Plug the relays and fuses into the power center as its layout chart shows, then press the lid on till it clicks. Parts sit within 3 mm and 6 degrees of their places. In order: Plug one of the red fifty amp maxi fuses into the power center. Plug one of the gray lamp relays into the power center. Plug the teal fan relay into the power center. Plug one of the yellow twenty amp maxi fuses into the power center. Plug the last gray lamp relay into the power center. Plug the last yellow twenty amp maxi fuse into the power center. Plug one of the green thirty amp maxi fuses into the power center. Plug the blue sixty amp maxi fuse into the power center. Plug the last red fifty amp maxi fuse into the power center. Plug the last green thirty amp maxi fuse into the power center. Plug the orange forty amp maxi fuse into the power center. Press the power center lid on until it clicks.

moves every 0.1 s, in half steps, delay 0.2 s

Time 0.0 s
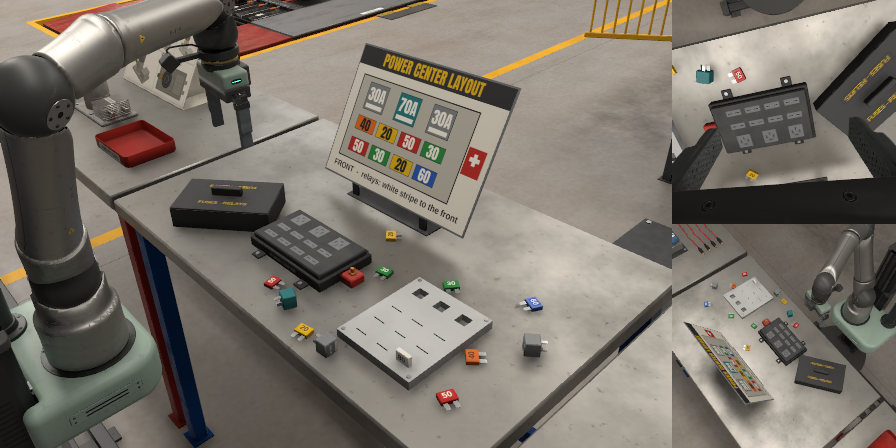C533 R445623518501600500445501583110e401571439

hold
B500495505
B500482519
B500467535
B499455547
B497449552
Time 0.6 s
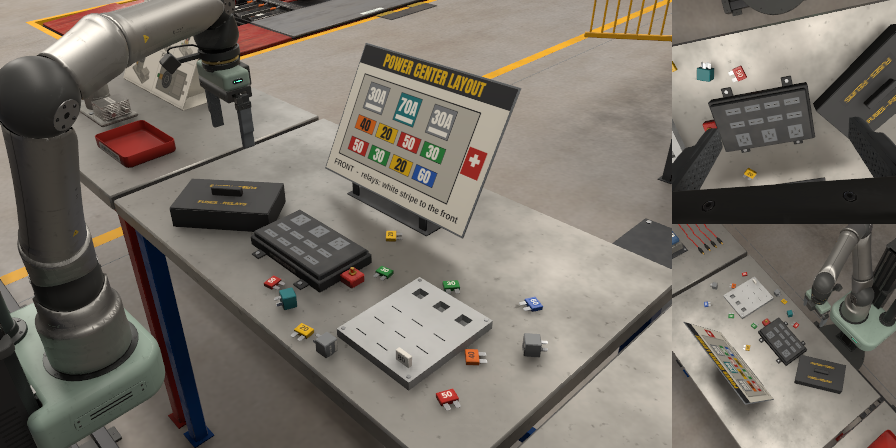C533 R447623517501600500440501580110e407571435

B495451551
B494460542
B496475528
B499491511
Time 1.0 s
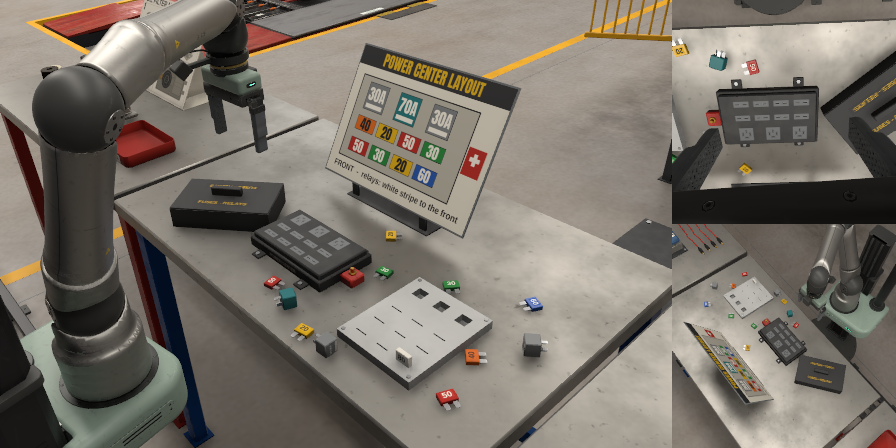C533 R450623511501600500430501571110e420571426

hold
hold
hold
hold
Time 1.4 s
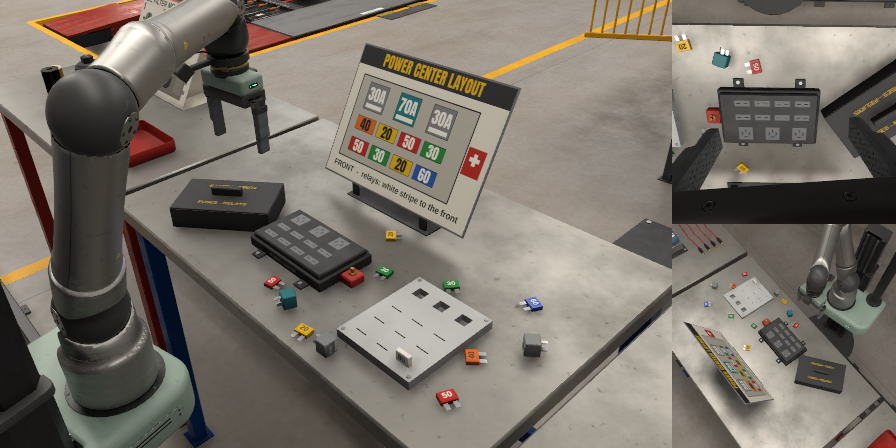C533 R450623510501600500427501569110e426571423

hold
R500494500
R500482500e500482500
R500466500e500464500
R500456500e500456500
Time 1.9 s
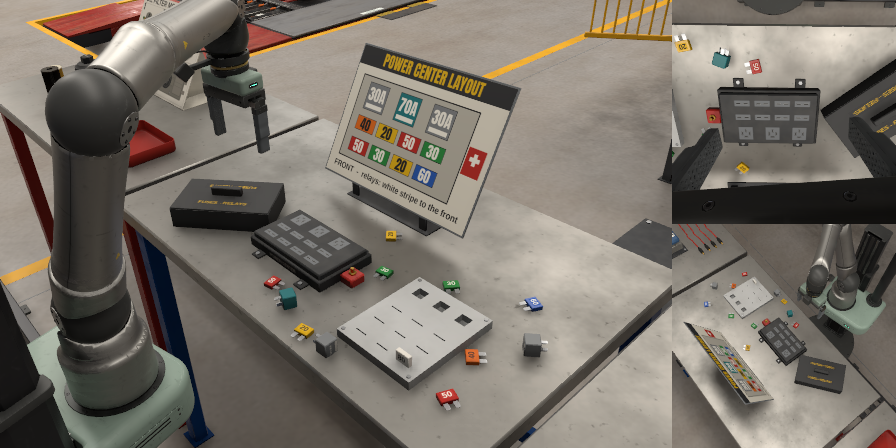C533 R450623510501600500428501569110e425571423

R500450500e500458502
R500454500e500460502
R500462500e500460500
R500462500e500460500
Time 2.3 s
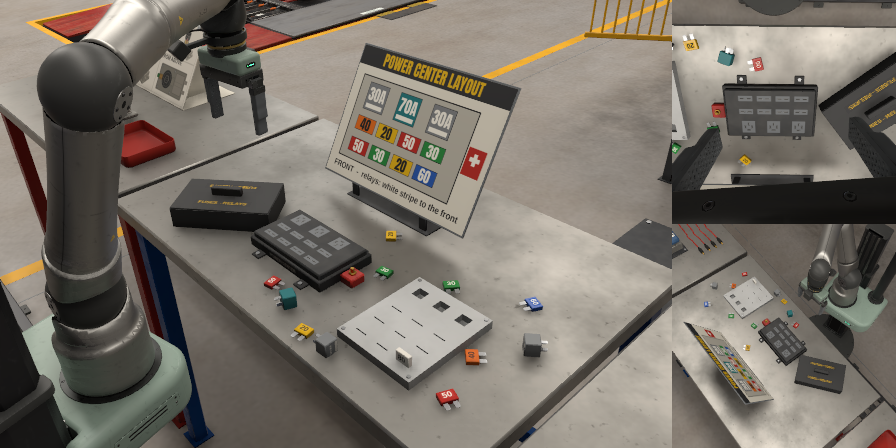C533 R451612510501600500427501569110e425560423

R500466500e500460500
R500480500e500468498
hold
hold
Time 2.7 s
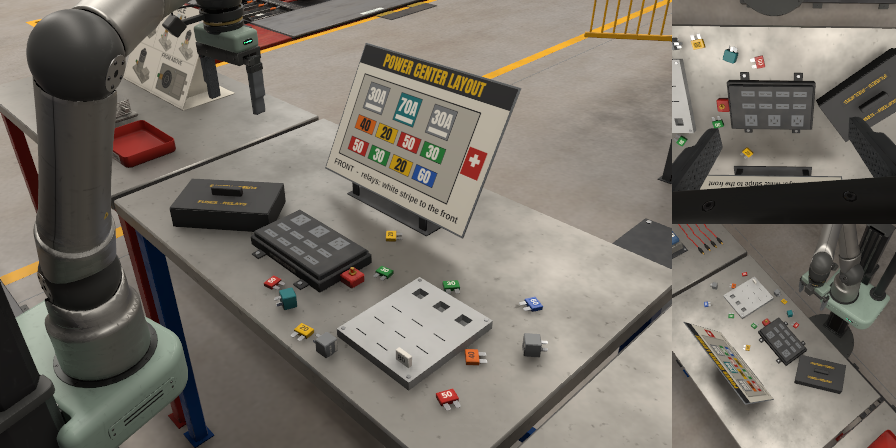C533 R450605510501600500427501569110e425553423

hold
hold
hold
R499500496501514486500
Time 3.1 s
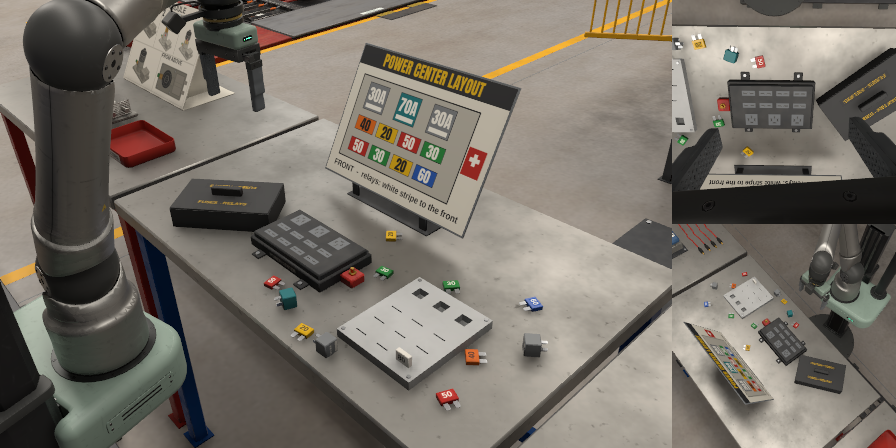C533 R451604510501600500427501569110e425551423

R498502487502532470500
R496504471504542458500
R498508457508548451500e465506450
R499508445515550446500e469512441
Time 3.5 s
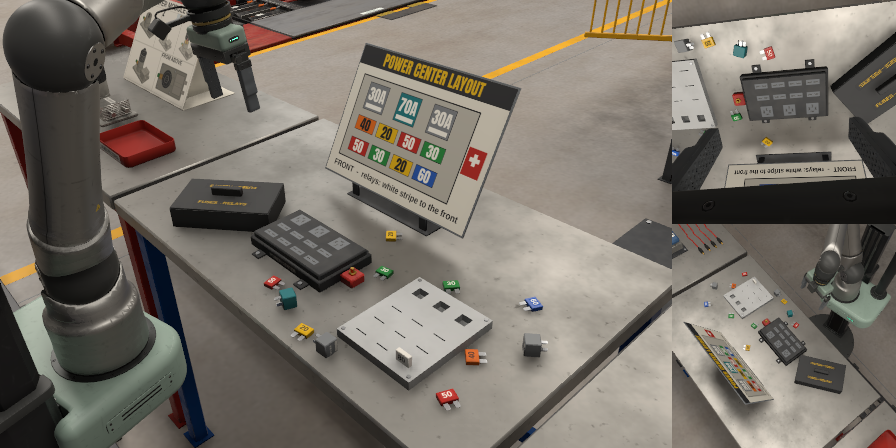C533 R450604508517599500440510580110e421551421

R498508440519550445500e467514440
R497508444525548446500
R496508456527542448500
R498504471525532458500
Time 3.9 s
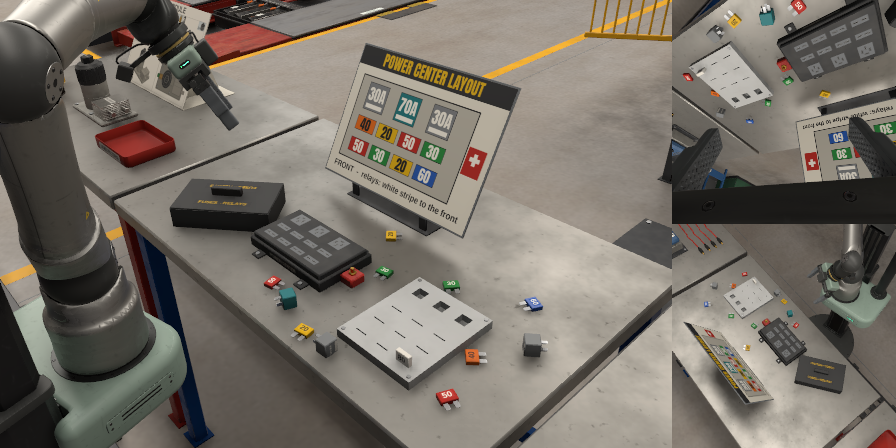C533 R450606496555583498481515597110e413553408

R499502485518522471500
R501500494509512484500
R500500500503504495500
hold
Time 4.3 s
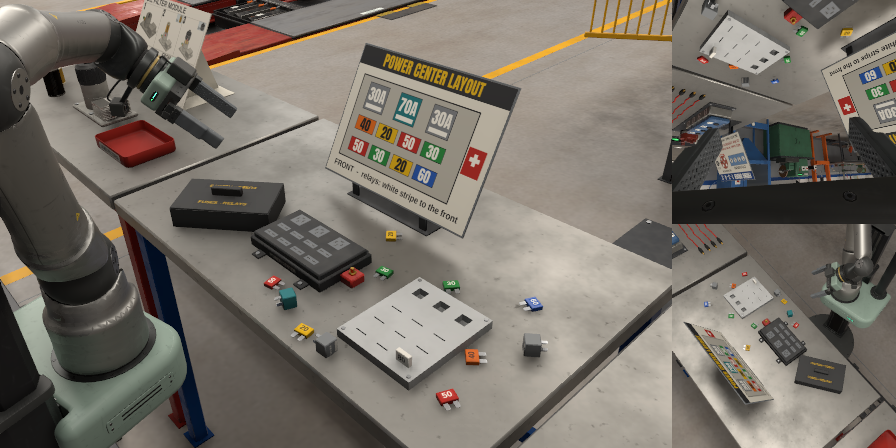C533 R449607490577564496505500600110e406554404

hold
R500516502498510500460
R501534506498518498460
R502556513496522497460
R502578513496524497471
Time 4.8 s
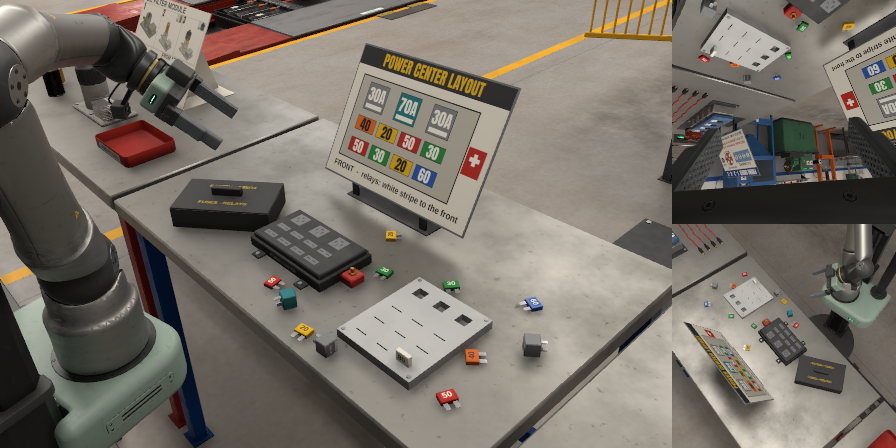C533 R449610491577564491511500599080e404551409

R503596517497522495500
R503606517499520496500
R503610517499520496500
R503610517499518496500
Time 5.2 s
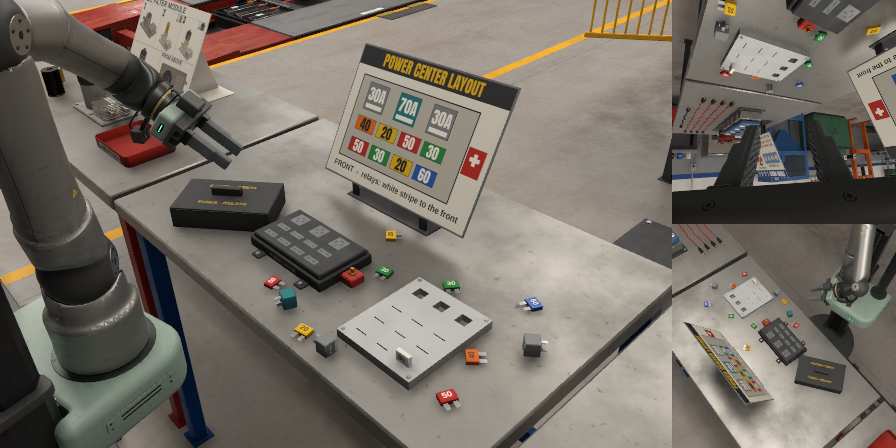C533 R450628494576561477528502596041e399545435

R503608517499518496500
R503606515499518496500
R506606513497518495500e481548657
R506602511497520493500e482562651
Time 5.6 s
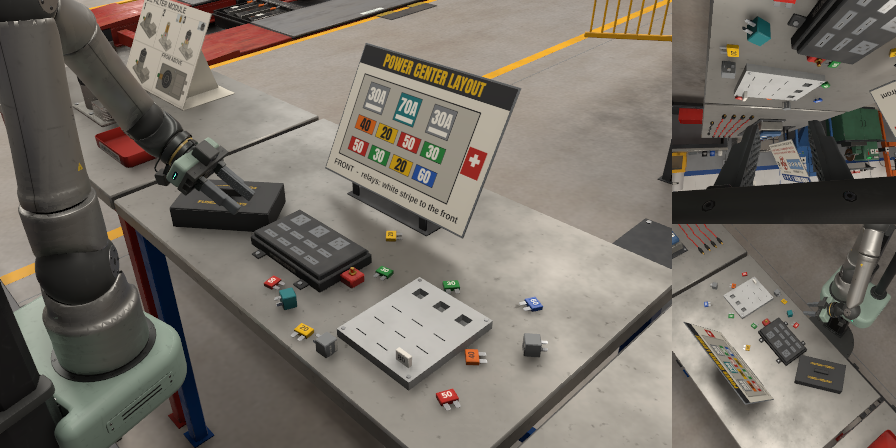C533 R451650497574558466541502591041e396545462

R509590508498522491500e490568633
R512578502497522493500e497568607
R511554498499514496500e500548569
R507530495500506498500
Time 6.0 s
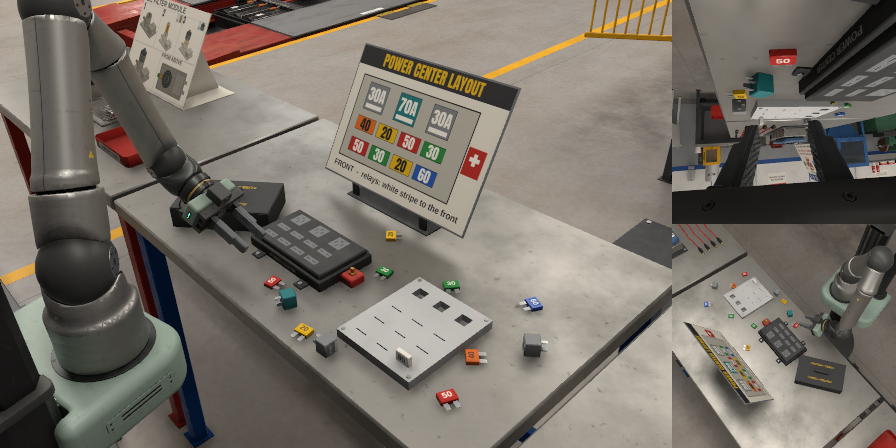C533 R452672499571552453555501584041e393559495

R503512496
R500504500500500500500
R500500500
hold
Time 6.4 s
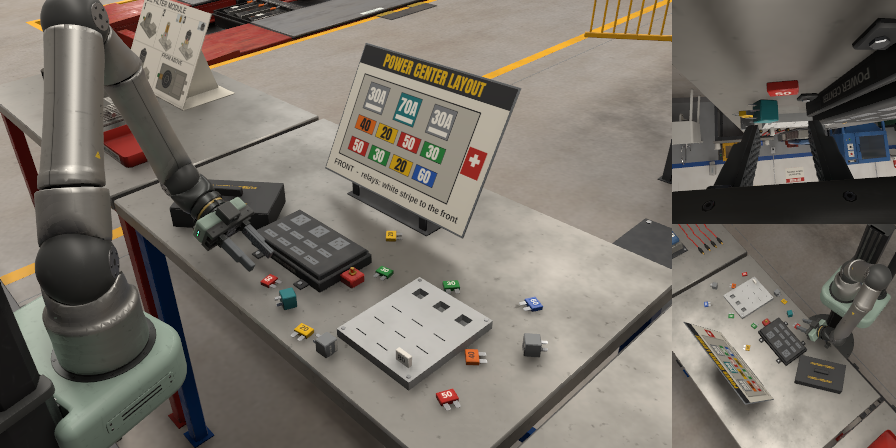C533 R454681499569550447561500579041e393566506

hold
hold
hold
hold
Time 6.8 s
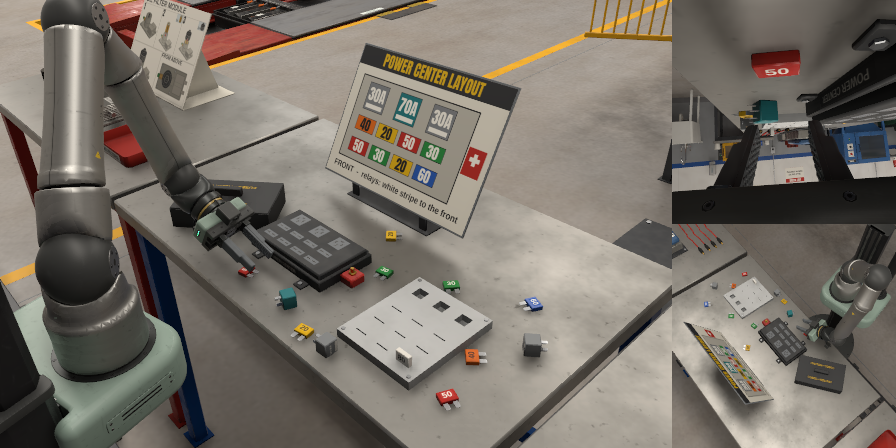C533 R454681499569550447561500579041e393566506

R498488502
R493478507
R476480518
R462488529
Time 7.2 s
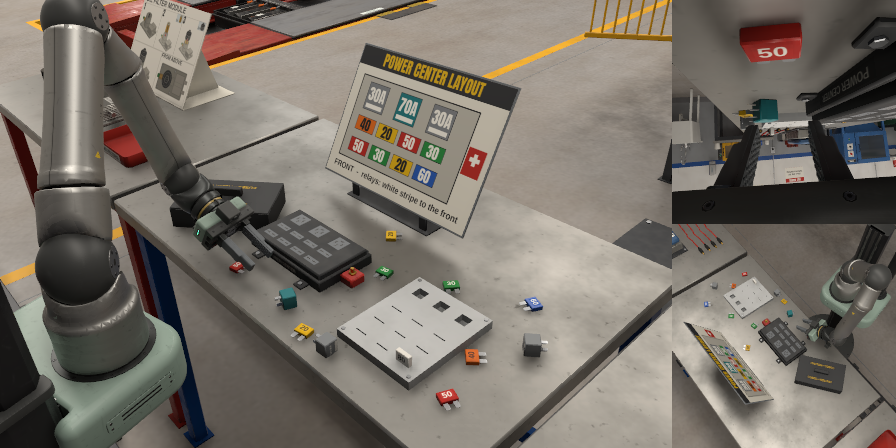C533 R454680499569550447561501580041e393566505

R458500535
R461512531
R476518518
R493518505
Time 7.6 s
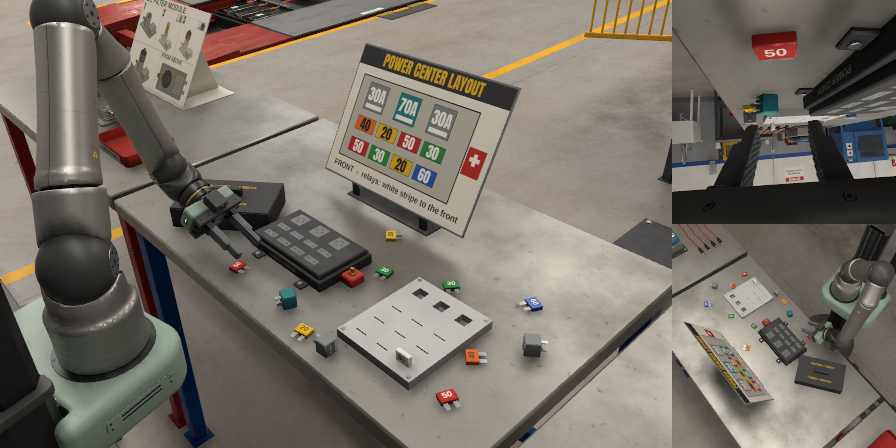C533 R446677505569550448561500580041e389565504

hold
R500504500
hold
hold
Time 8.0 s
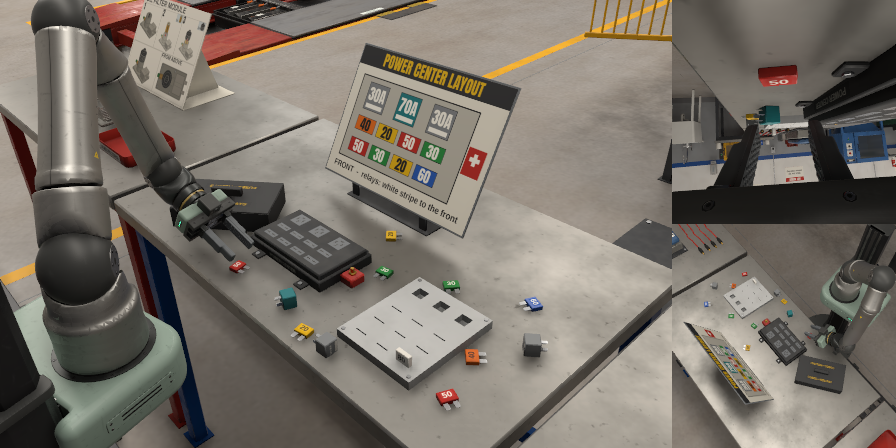C533 R444680507569550447561500579041e389567507

R500492500518508500496
R500484500539520500500
R500484498553532500500
R500490500563540502500
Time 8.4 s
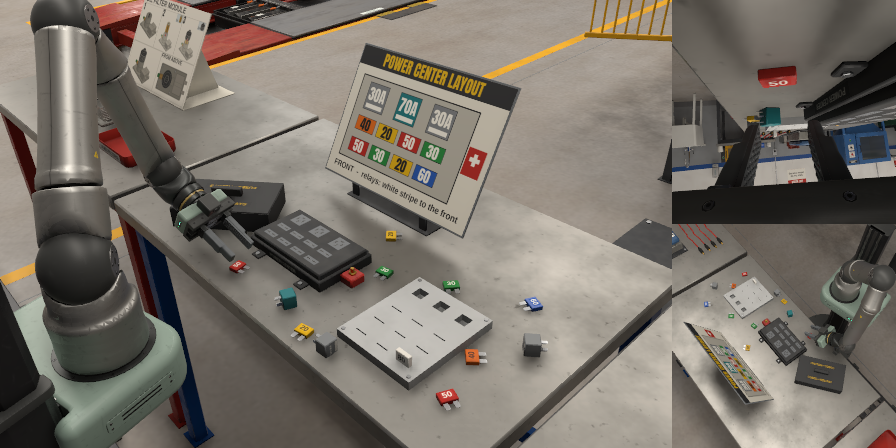C533 R444680507568553449563496578037e389565505

R502492500564546507500
R500494498562552508500
R500496498557556511500
R500496500554558515500
